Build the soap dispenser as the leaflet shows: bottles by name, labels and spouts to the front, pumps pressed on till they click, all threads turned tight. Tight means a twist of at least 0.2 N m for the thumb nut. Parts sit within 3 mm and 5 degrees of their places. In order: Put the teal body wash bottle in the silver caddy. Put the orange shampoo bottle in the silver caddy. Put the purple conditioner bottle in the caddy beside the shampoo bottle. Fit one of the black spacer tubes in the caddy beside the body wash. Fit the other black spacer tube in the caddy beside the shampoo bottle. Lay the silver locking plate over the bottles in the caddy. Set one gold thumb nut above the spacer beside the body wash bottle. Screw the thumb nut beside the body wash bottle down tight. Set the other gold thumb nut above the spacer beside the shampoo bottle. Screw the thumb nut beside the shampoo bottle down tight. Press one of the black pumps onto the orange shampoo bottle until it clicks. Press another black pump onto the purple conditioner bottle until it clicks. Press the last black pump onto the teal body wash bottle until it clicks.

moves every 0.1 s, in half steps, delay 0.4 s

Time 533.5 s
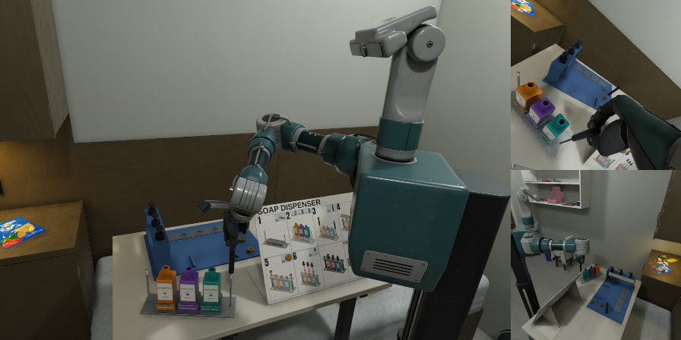C521 R489628443500600500473500596007t514533624i524552625m507557625r490543556l478542551e517559494

hold
hold
hold
R501514496501500499500e493492490
R501530496e488488486
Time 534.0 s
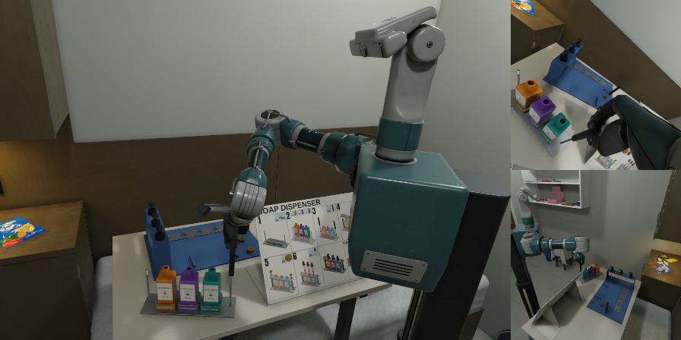C521 R489629443500600500472500596007t515533624i524552625m506556625r490543556l478542551e516556493

R500540494e487500485
R501544496501500499500
R501548496503500497500
R500548497504500498500
R501548496
R501546496501500499500
